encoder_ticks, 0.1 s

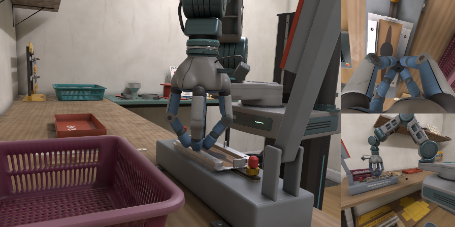R joints 2 -41 26 102 0 53 81, 533 243 98, 0 0 -100, 75 -66 0, 18, tips 0 -18 158, 18 0 157, 0 19 157, -18 0 157. Torso joints 533. Camera 871 663 230, -54 -83 -15, -84 54 3
2067,1583,2340,3205,2052,2649,2964,18,0,-18,158,18,0,157,0,19,157,-18,0,157,533

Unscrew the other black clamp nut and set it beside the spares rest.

2122,1514,2361,3170,2052,2662,2678,3,0,-5,151,1,0,148,0,1,148,0,0,148,533
